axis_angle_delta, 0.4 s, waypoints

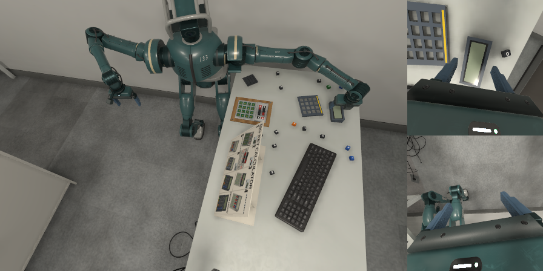R 277 -365 186, 0 0 -100, 0 -100 0, 110. L 205 782 60, -25 3 -97, 7 100 1, 76. Base. Camera 944 228 1134, -45 -15 -88, -9 99 -12

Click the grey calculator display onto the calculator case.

right position: 0.0 0.0 0.0
left position: -0.2 -0.1 -3.7; rotation: -0.94 -0.34 -0.01 0.6
base: 0.0 0.0 0.0
